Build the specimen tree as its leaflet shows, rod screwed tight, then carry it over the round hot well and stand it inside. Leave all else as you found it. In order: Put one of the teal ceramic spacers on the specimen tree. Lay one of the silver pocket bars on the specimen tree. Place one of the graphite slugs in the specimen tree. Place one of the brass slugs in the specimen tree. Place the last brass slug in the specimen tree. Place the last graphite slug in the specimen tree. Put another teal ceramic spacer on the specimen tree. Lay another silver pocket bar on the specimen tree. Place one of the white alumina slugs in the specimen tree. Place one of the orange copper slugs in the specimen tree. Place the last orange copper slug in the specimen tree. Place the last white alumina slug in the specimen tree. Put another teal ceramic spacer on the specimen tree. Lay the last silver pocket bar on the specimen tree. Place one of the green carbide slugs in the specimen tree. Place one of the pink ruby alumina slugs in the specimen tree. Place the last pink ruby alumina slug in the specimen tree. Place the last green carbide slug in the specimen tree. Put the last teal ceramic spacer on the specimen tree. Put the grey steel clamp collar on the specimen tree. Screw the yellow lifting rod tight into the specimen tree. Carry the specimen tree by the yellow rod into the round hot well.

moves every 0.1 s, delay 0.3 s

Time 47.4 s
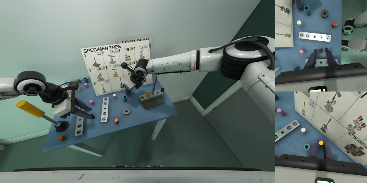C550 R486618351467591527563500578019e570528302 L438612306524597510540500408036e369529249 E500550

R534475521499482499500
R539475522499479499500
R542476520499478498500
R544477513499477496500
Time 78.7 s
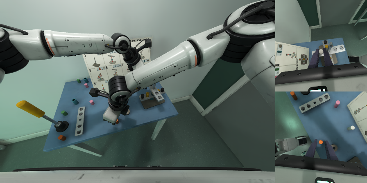C550 R473612299476597509534500594035e557514300 L524589347554583516528500404018e423521299 E500550

hold
R500509500 L499505501500500501500
R500517500500501500500 L499509501
R500516500 L499509500
R500511500 L499505500
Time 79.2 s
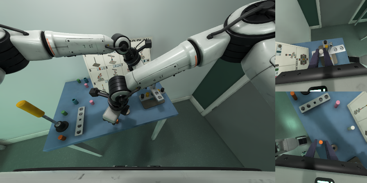C550 R473612299476597509534500594035e557514300 L524589347554583516528500404018e423521299 E500550

R500507499 L498502500
L498502500499500501500
R500501500 L500503500498500504500
L501503500498500507500
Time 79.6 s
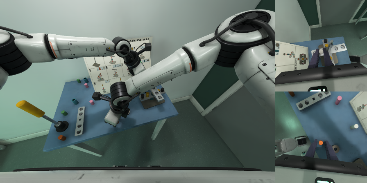C550 R473619299476597509534500594035e556518300 L523592347554583516528500404018e423523299 E500550

L502504501496499508500
L502505501494500507500
L501504501495500505500
hold
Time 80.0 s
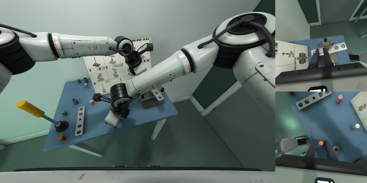C550 R473620299476597509534500594035e555518300 L523594347549586514528499404018e427522300 E500550

L500501500
L500501500500500500500
hold
hold
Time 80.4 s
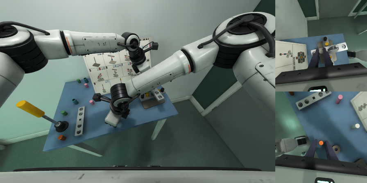C550 R473620299476597509534500594035e555518301 L524595347542590508529495404018e433522301 E500550

R500500500500500500477 L500501500500500500511
hold
hold
hold
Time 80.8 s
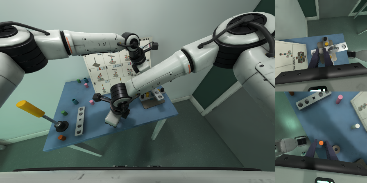C550 R473620299476597509534500594035e555518301 L524595347542590508529495404018e433522301 E500550

hold
hold
R500500500500500500493 L500495500
R500500500500500500504 L500486500
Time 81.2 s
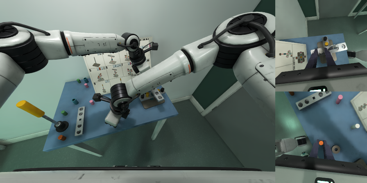C550 R473620299476597509534500594019e555518301 L524595347542590508529495404029e433523301 E500550

L495483500
L487487499500501500500
R500498501 L473493498
R500494500 L457499496500501500500
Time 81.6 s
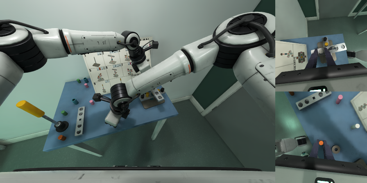C550 R473620299476597509534500594019e555518300 L524593347542590508529495404029e433521301 E500550

R500490500 L446505493500502501500
R501487501 L442508490500502501500
R504486504500501500500 L441510486500502500500
R507486508500502499500e508489498 L442511482501502500500e451503473
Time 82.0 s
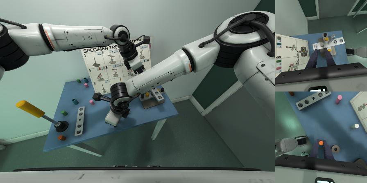C550 R474618299476597509534500594019e556518300 L512589346542590508528495404029e422519298 E500550

R511486513499504499500e510489498 L444510478501502501500
R515485518499506498500e513491498 L446509473500502501500
R516484523499508498500 L449509468500502501500
R516484525499509498500 L452508464
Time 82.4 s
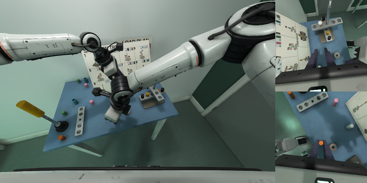C550 R475613301476597509536500593019e559514300 L486593340542590508525497403029e399521288 E500550

R517484525499508497500 L455507460500501501500
R517484526499508497500 L458508456
R516484526499508498500 L463509458500500501500
R516485526499508498500 L470510464
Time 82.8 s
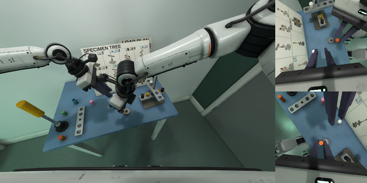C550 R482606310480597510546500589019e565511299 L463597326542590509523499403029e380524270 E500550

R517485526499507498500 L480511474
R517485526499507498500 L489511486
R518486526499507499500 L495508495
R519487526499507499500 L498505499
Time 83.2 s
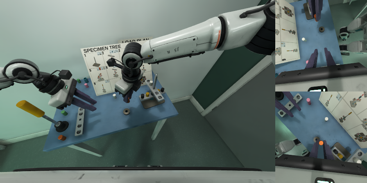C550 R490599322485598510557500582019e569509298 L446600309541590510523501403029e368529247 E500550

R520488525499507498500 L500502500500500500500
R520489524499507498500
R522491525499507498500
R523492525499507499500
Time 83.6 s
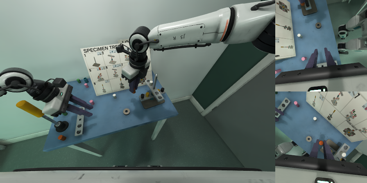C550 R498592334488599510565501576019e573508298 L443604305541591509523500403029e367531242 E500550

R523494523499506499500
R523496521499505498500
R521498518499505499500
R518500515499504499500
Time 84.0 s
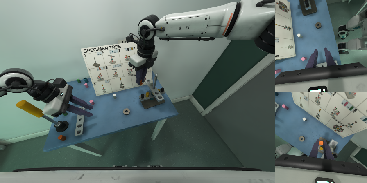C550 R507588345491599509573501568019e575509297 L443604305541591510523500403029e367531242 E500550

R514502511
R509505507
R506505504
R503504502
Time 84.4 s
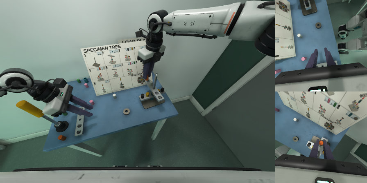C550 R517587353493600507578501563019e576510298 L443604305541591510523500403029e367531242 E500550

R501503501500501500500
hold
hold
hold
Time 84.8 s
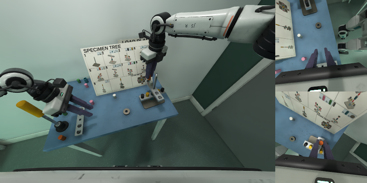C550 R520589355494600507578501562019e577512298 L443604305541591510523500403029e367531242 E500550

R498504500
R497508500e498501500
R498508500501500500500e499500500
R499504500
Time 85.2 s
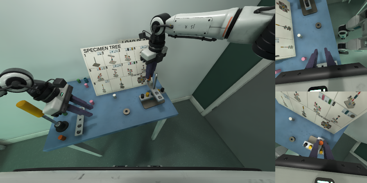C550 R520590355494600507579501562019e577512298 L443604305541591510523500403029e367531242 E500550

R500502501
R499502502500500501500
R500503501503500503500
R500503500506500505500
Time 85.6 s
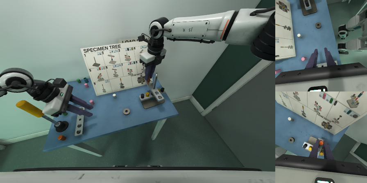C550 R519592355494599508579500562019e576513298 L443604305541591510523500403029e367531242 E500550

R501504500505500505500
R501505500503500504500
R500504500
R500502500501500501500
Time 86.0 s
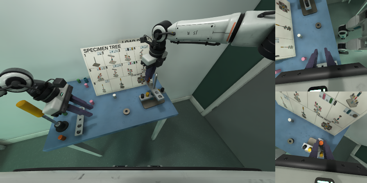C550 R519594355489599513579501562019e580513298 L443604305541591510523500403029e367531242 E500550

R500501500
hold
hold
R500500500500500500517 L500500500500500500506
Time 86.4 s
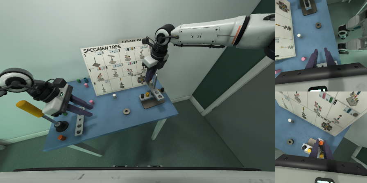C550 R519595355486598515579502562019e584513297 L443604305541591510523500403029e367531242 E500550

hold
hold
hold
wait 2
R500496500 L499496497
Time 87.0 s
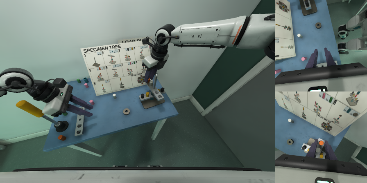C550 R519595355486598515579502562036e584513297 L443604305541591510523500403029e367531242 E500550

R500489500 L499489493
R502484501501499501500 L497480482500501498500
R505483504503497502500 L491473469501501495500
R512483510505493504500 L483469460502501493500
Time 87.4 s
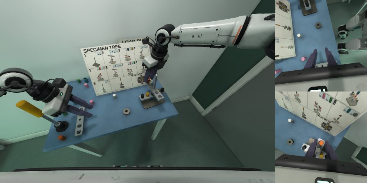C550 R519595355486598515579502562036e584513296 L443603304541591510523500403035e367531242 E500550

R522483518508489506500 L475468457502502492500e504522429
R526489520509487508500 L469472461501502491500e511526433
R522497516508487508500 L466480466501502491500e516525444
R514502511506491505500 L465493474501501492500e517520457
